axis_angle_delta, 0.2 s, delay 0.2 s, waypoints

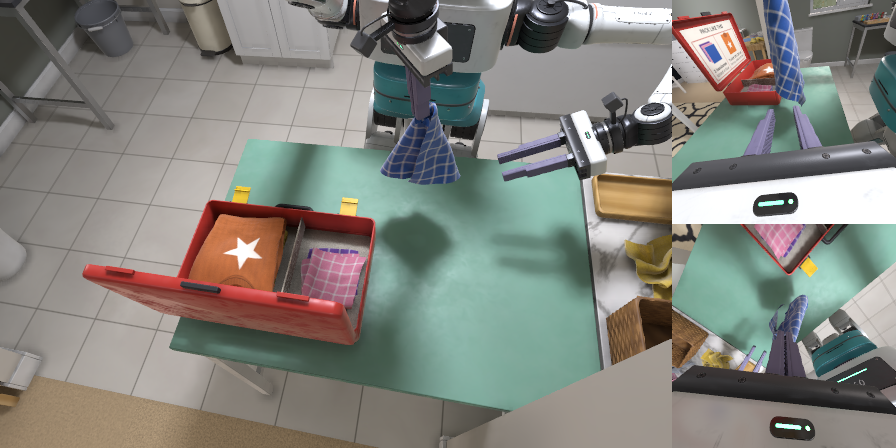R 427 40 382, -8 11 -99, -75 -66 -1, 2. L 373 223 204, 29 -88 -38, -95 -31 0, 34. Base. Camera 979 109 932, -46 -23 -86, -29 95 -9

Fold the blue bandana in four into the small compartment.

right position: 0.0 0.0 0.0; gripper: 0.4
left position: 0.0 0.0 0.0; rotation: 0.83 0.55 0.11 0.4
base: 0.0 0.0 0.0
